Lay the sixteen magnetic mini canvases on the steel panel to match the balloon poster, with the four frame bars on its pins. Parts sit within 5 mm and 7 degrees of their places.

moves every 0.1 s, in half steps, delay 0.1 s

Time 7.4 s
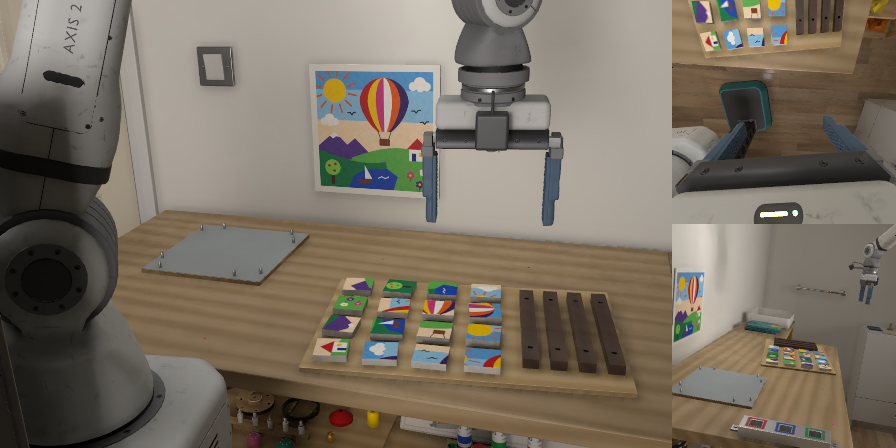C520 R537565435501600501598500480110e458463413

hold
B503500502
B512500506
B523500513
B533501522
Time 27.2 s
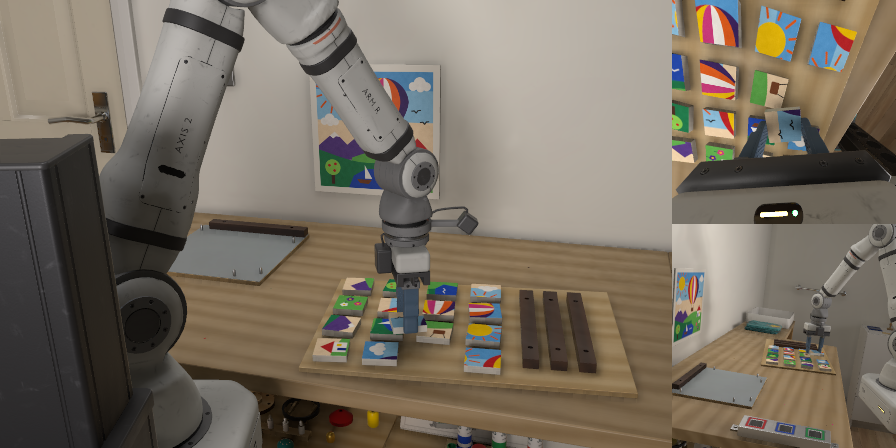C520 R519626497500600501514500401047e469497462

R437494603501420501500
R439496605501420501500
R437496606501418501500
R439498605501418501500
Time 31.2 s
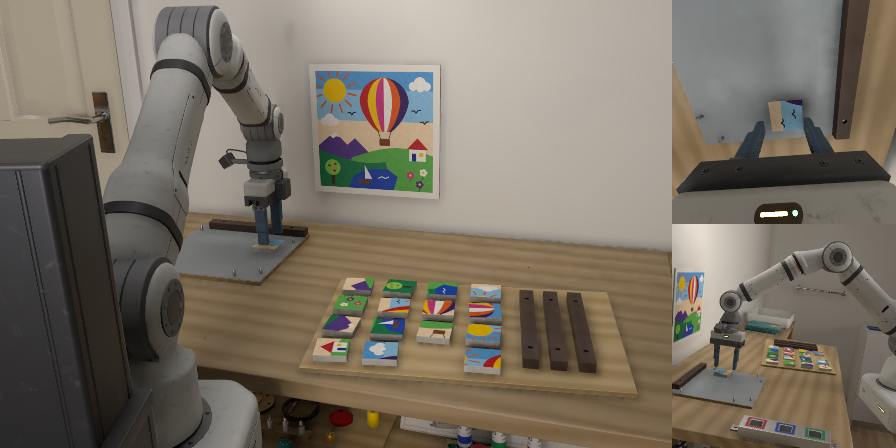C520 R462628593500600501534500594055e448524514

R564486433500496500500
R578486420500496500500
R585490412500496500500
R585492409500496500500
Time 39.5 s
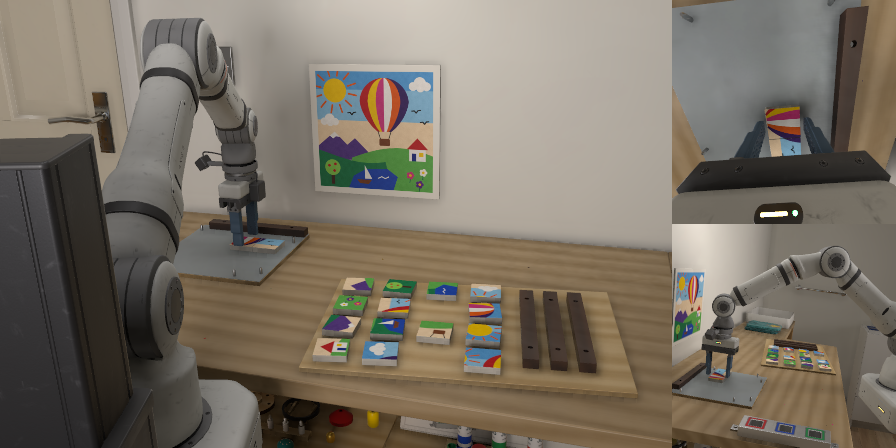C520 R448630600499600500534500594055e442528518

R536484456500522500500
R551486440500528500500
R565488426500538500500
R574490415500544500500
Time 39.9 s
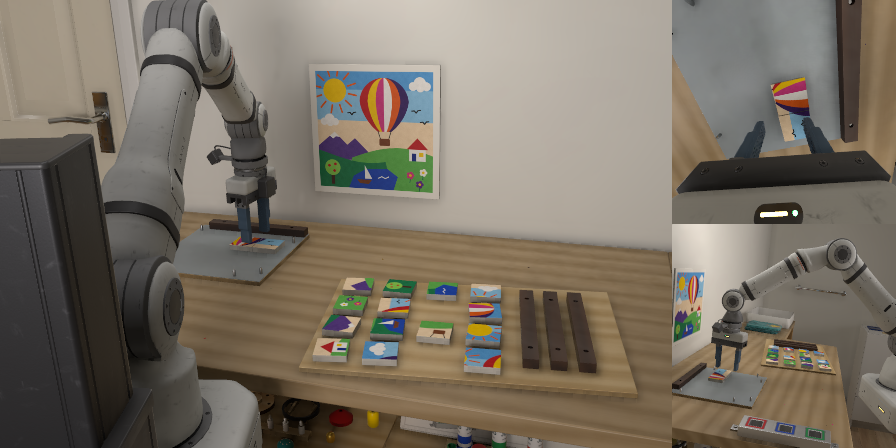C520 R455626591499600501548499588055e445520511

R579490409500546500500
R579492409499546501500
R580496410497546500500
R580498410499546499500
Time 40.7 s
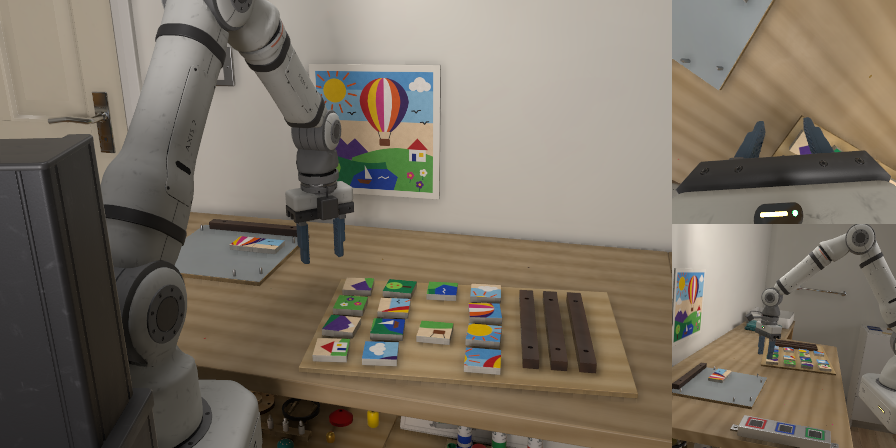C520 R490624553500600501593500536055e460505489

R579506409499546499500
R577508413497544500500
R570508422499540501500
R558508433500534500500
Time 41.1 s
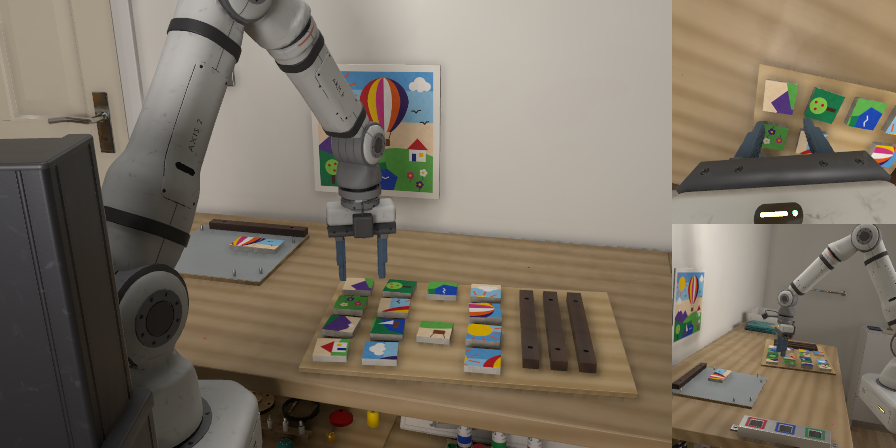C520 R509626531499600501600501499055e469503478

R542508451499524499500
R528508469499516499500
R513504485
hold
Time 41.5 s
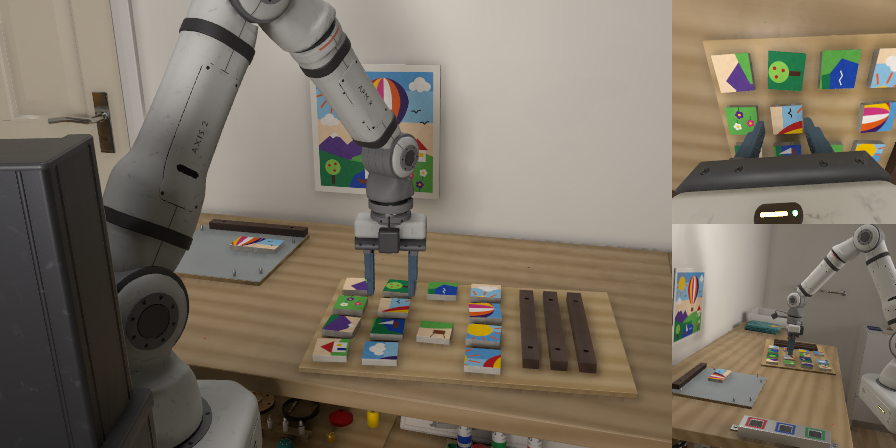C520 R518628522500600501598501482055e472503475

R500500500
hold
hold
hold
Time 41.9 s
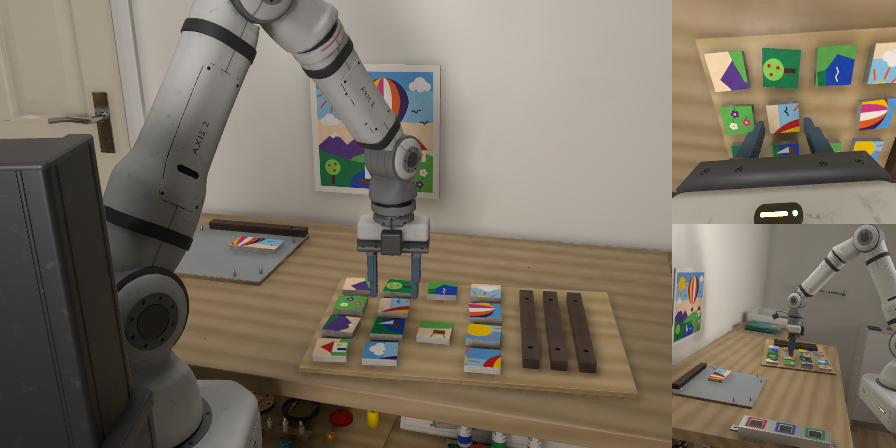C520 R518628521500600501598500482055e472503475

R499514501
R499528501
R499530501
R500520500
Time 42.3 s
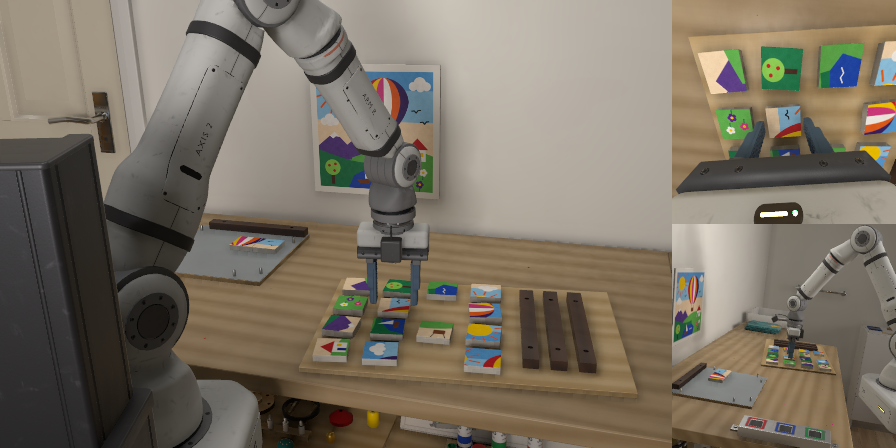C520 R518632522500600501598500482055e474505477

R500510500
hold
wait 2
R500500500500500500488
hold
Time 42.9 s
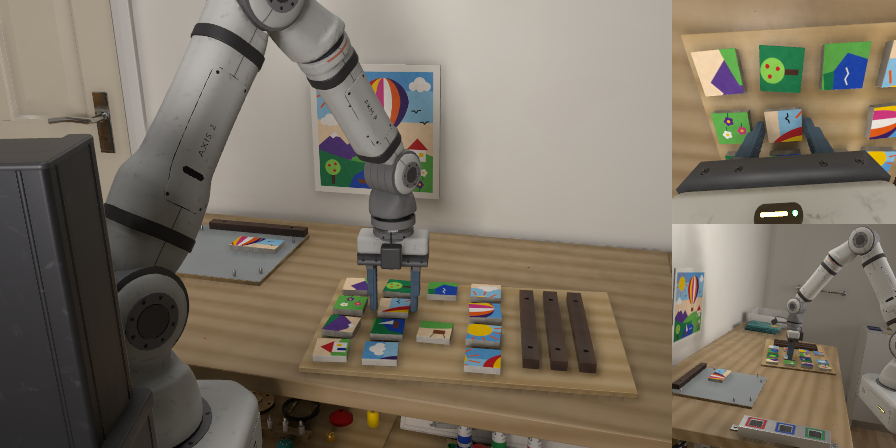C520 R518634522500600501598500482055e475505478

hold
hold
hold
hold
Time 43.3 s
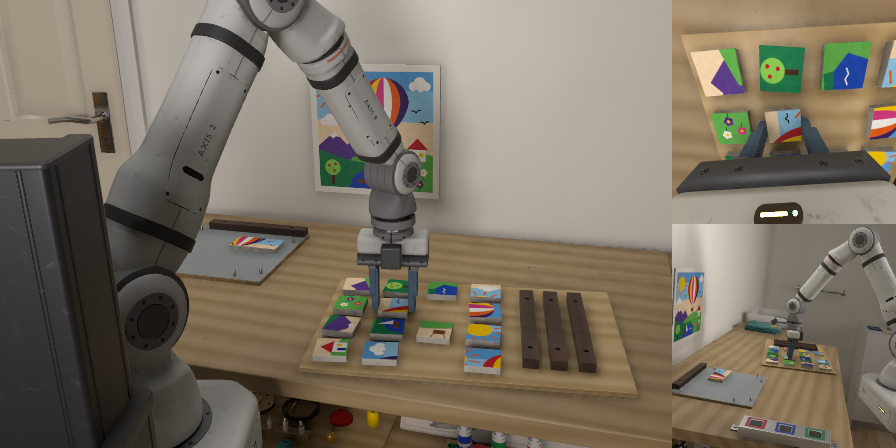C520 R518634522500600501598500482047e475505478

R500490500500500500494
R500474500
R494468505500498500500
R484474515500492500500
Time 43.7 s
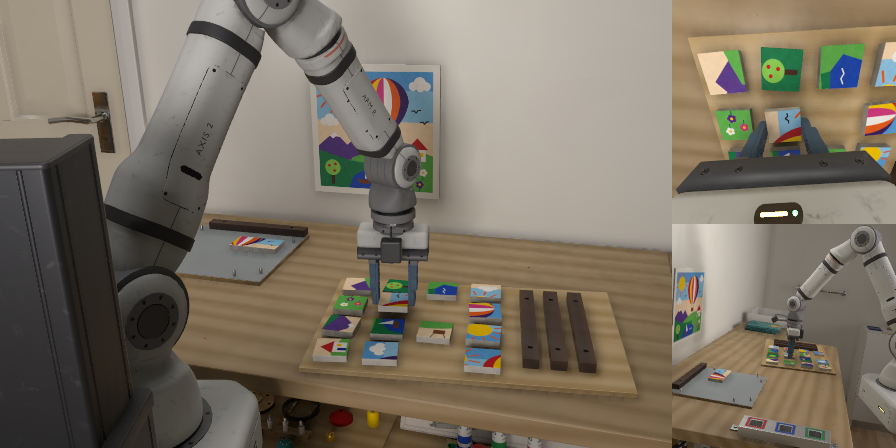C520 R517629522500600501598500483047e473503476

R469480531500484500500
R454484548500478500500
R441488563500470500500
R426490576500464500500
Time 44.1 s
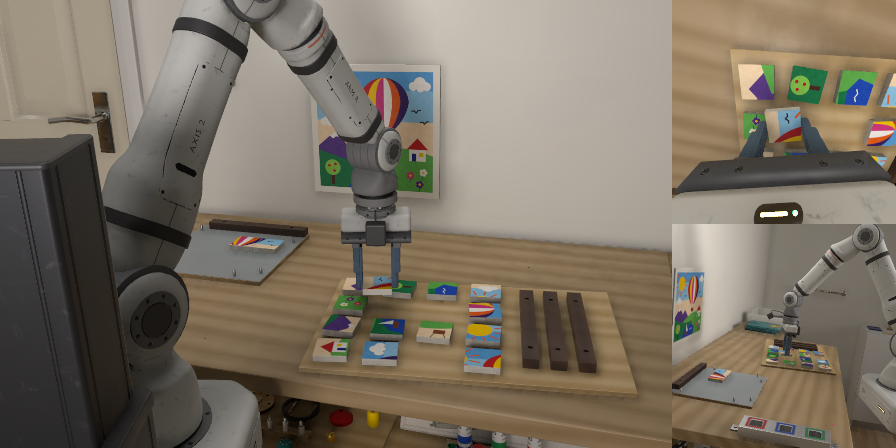C520 R508626532500600501600500499047e467502479

R419490583500460500500
R417492584501460501500
R417494584501458501500
R417496584501458501500
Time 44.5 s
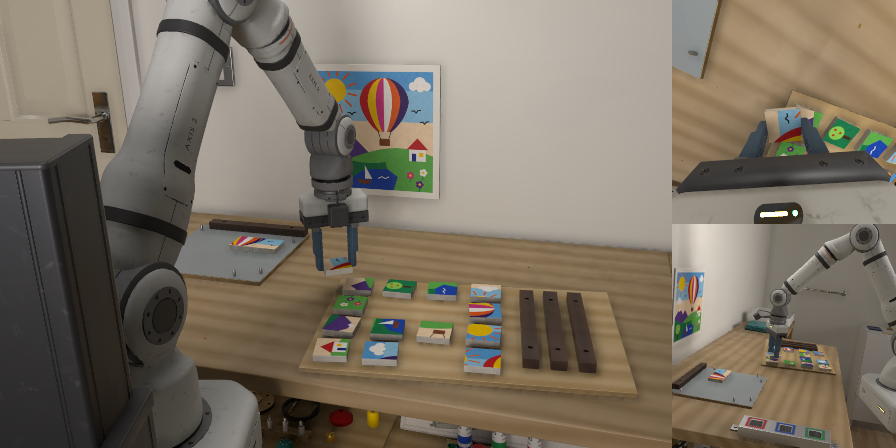C520 R492624548500600501597500525047e461503485

R416498586500460500500
R417500584500460500500
R417500584501458501500
R417502584501458501500
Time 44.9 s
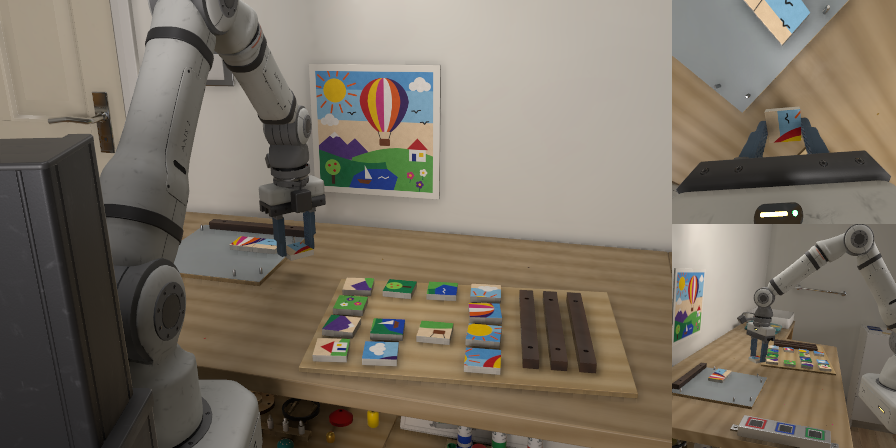C520 R473624566500600500584500554047e453507495

R417504584501460501500
R416506586501460501500
R417506584501460501500
R417506584500460500500
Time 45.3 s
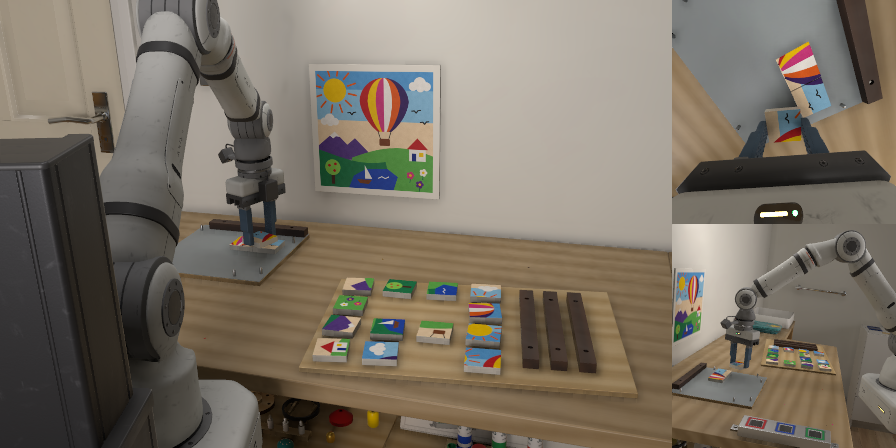C520 R455625584499600500563500577047e446515505

R423508579500462500500
R432510568501466501500
R448508553501474501500
R463506537501482501500
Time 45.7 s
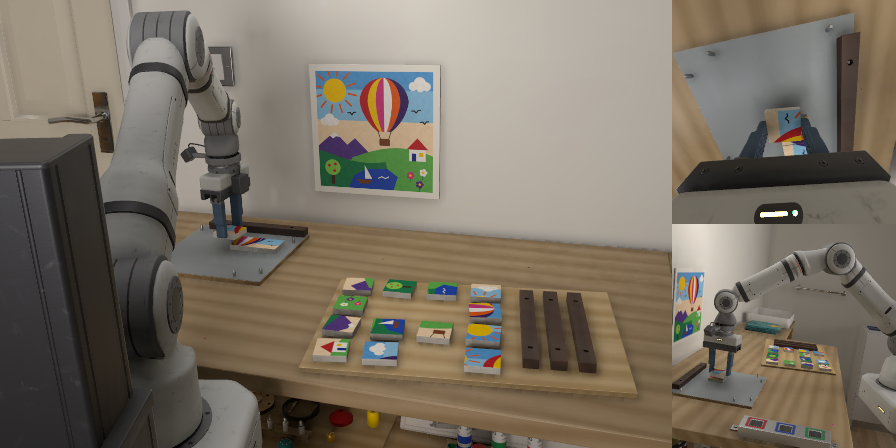C520 R439627600499600500540500592047e438526516

R479504522503490500500
R493502510
R499498501500500500500
hold
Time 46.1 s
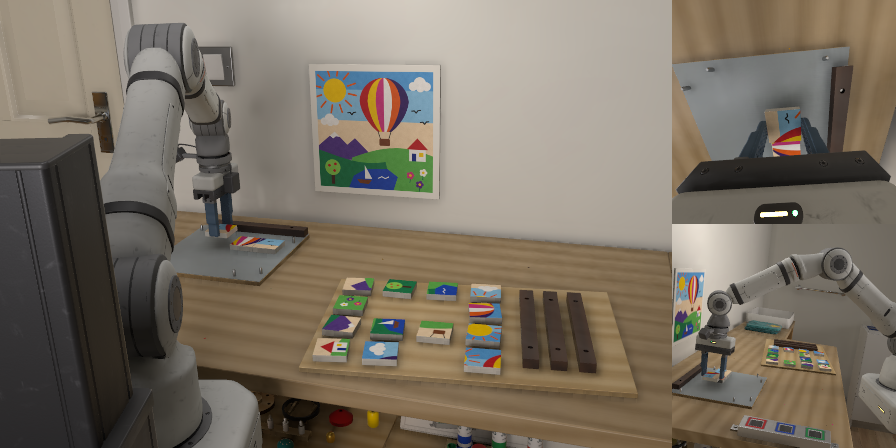C520 R434627605499600501534499594047e435530520

hold
R503510497
R504520496
R504522496
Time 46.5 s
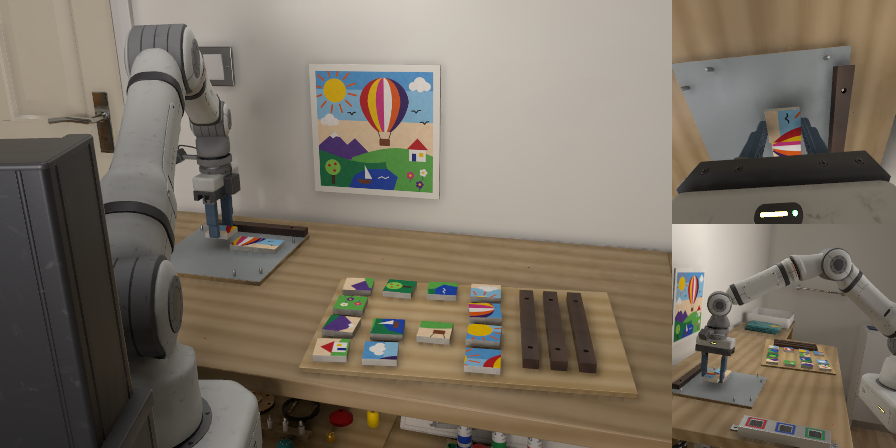C520 R435629604499600501534500594047e436531520

R503520497
R501516499
R503510500
R501504501
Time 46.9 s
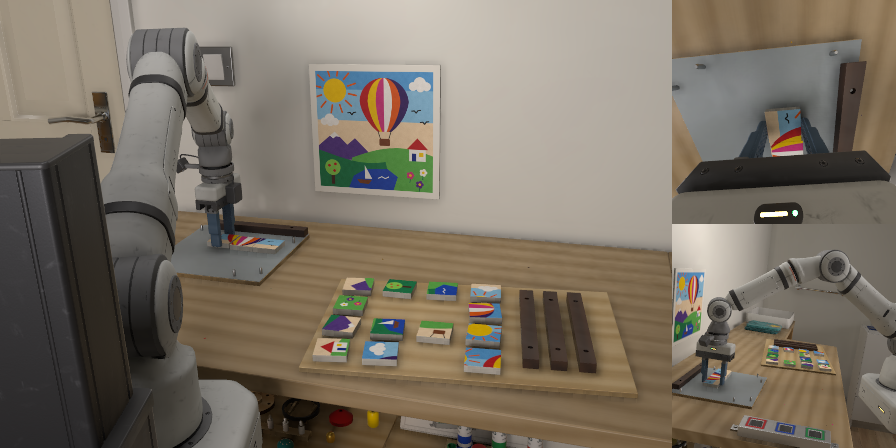C520 R435633604499600501534500594047e436532521

R500500500
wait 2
R500500500500500500510
R500500500500500500508
hold
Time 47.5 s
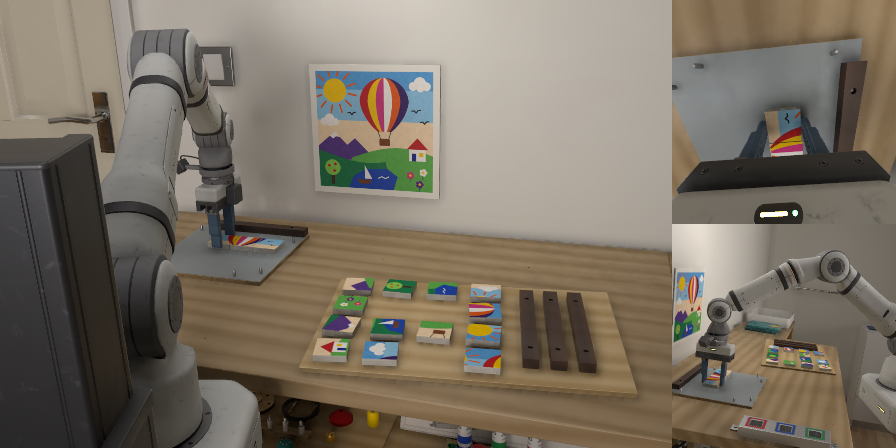C520 R435633604499600501534500594047e436532521

hold
R500490500
R500476500
R506468495
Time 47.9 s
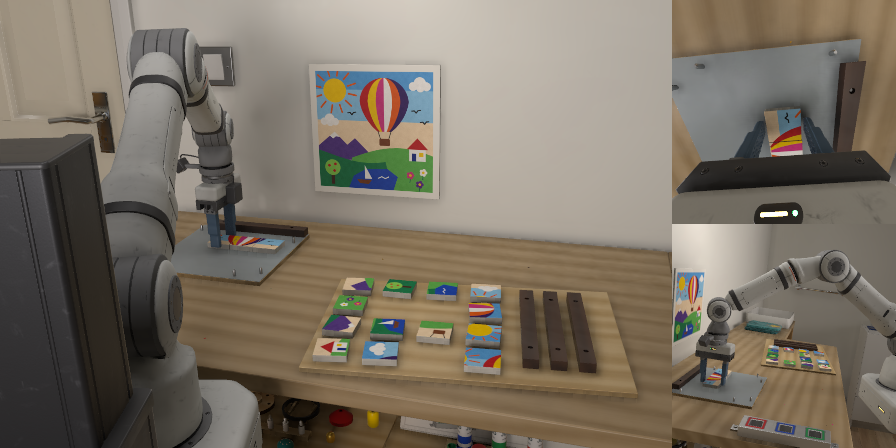C520 R435631604499600501534500594055e436531520

R516474482500498500500
R534482469
R549484455500496500500
R565486441500496500500
